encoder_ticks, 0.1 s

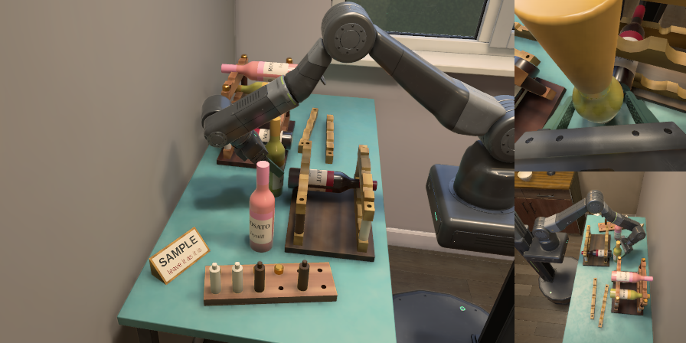R joints -8 68 55 -12 97 -15, 593 -40 97, -61 -29 -74, -43 90 0, 80. Torso joints 486. Base. Camera 452 985 757, 15 -82 -55, -98 -19 1
1963,2825,2670,1912,3156,1872,80,486,0,0,2048

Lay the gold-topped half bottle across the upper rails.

1963,2825,2678,1912,3148,1873,80,486,0,0,2048
